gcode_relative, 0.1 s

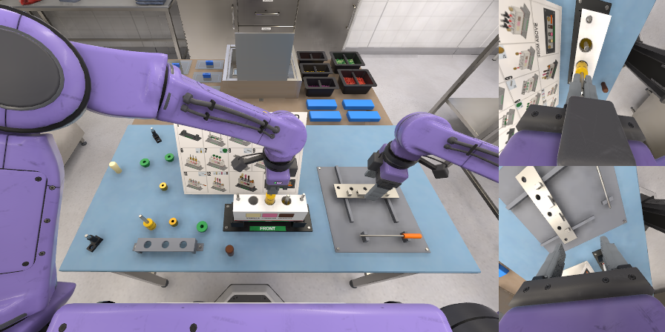R 420 -346 177, 0 0 -100, -95 30 0, 67. L 400 -62 197, 0 0 -100, -100 0 0, 9. Base. Head 0 55. Camera 122 0 693, 57 0 -82, 0 -100 0

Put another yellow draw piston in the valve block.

T2 G91 G1 X-0.1 Y-0.1 Z-12.2 A0.0 B0.0 C0.0 S0.0
